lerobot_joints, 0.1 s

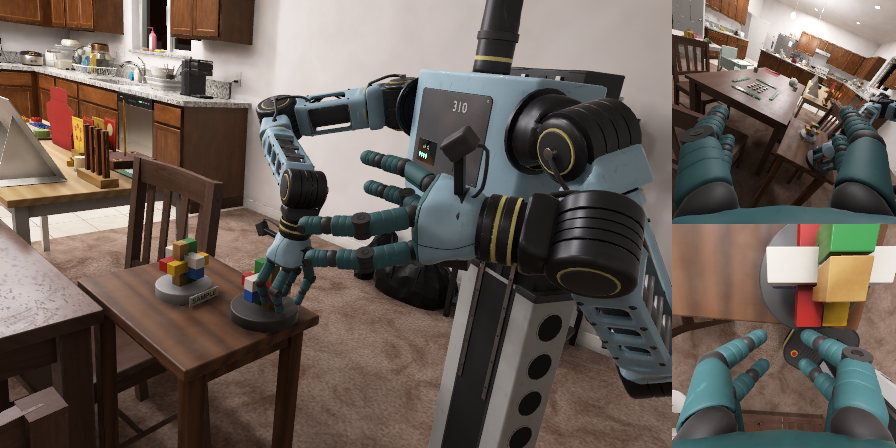R joints 76 36 -104 120 -116 82 58, 348 -102 833, 7 -10 -99, -85 -52 -1, 34, tips 19 -25 131, 19 25 131, -19 25 131, -19 -25 131. L joints -17 26 42 133 -72 69 -114, 406 268 1125, 65 -76 -7, -69 -63 36, 112, tips 19 66 131, 19 -66 131, -19 -66 131, -19 66 131. Torso joints 711. Base. Camera 602 697 1251, -38 -88 -30, -92 36 11
{"right_j1.pos": 75.5, "right_j2.pos": 35.7, "right_j3.pos": -104.5, "right_j4.pos": 120.4, "right_j5.pos": -116.4, "right_j6.pos": 82.3, "right_j7.pos": 58.0, "right_grip.pos": 30, "right_thumb_x.pos": 18.8, "right_thumb_y.pos": -24.9, "right_thumb_z.pos": 130.8, "right_index_x.pos": 18.6, "right_index_y.pos": 25.2, "right_index_z.pos": 131.0, "right_middle_x.pos": -18.6, "right_middle_y.pos": 24.7, "right_middle_z.pos": 130.7, "right_ring_x.pos": -18.6, "right_ring_y.pos": -24.8, "right_ring_z.pos": 130.8, "left_j1.pos": -17.4, "left_j2.pos": 26.1, "left_j3.pos": 41.9, "left_j4.pos": 133.5, "left_j5.pos": -72.3, "left_j6.pos": 69.5, "left_j7.pos": -114.5, "left_grip.pos": 100, "left_thumb_x.pos": 18.6, "left_thumb_y.pos": 66.1, "left_thumb_z.pos": 131.0, "left_index_x.pos": 18.6, "left_index_y.pos": -66.2, "left_index_z.pos": 131.0, "left_middle_x.pos": -18.6, "left_middle_y.pos": -66.2, "left_middle_z.pos": 131.0, "left_ring_x.pos": -18.6, "left_ring_y.pos": 66.2, "left_ring_z.pos": 131.0, "t1.pos": 710.8, "forward.pos": 0.0, "left.pos": 0.0, "turn_left.pos": 0.0}

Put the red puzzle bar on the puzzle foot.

{"right_j1.pos": 77.7, "right_j2.pos": 35.4, "right_j3.pos": -102.0, "right_j4.pos": 124.2, "right_j5.pos": -113.1, "right_j6.pos": 85.9, "right_j7.pos": 60.4, "right_grip.pos": 30, "right_thumb_x.pos": 18.8, "right_thumb_y.pos": -24.8, "right_thumb_z.pos": 130.9, "right_index_x.pos": 18.6, "right_index_y.pos": 25.1, "right_index_z.pos": 131.1, "right_middle_x.pos": -18.6, "right_middle_y.pos": 24.2, "right_middle_z.pos": 130.8, "right_ring_x.pos": -18.6, "right_ring_y.pos": -24.4, "right_ring_z.pos": 130.9, "left_j1.pos": -17.4, "left_j2.pos": 26.1, "left_j3.pos": 41.9, "left_j4.pos": 133.5, "left_j5.pos": -72.3, "left_j6.pos": 69.5, "left_j7.pos": -114.5, "left_grip.pos": 100, "left_thumb_x.pos": 18.6, "left_thumb_y.pos": 66.1, "left_thumb_z.pos": 131.0, "left_index_x.pos": 18.6, "left_index_y.pos": -66.2, "left_index_z.pos": 131.0, "left_middle_x.pos": -18.6, "left_middle_y.pos": -66.2, "left_middle_z.pos": 131.0, "left_ring_x.pos": -18.6, "left_ring_y.pos": 66.2, "left_ring_z.pos": 131.0, "t1.pos": 710.8, "forward.pos": 0.1, "left.pos": -0.2, "turn_left.pos": 0.0}
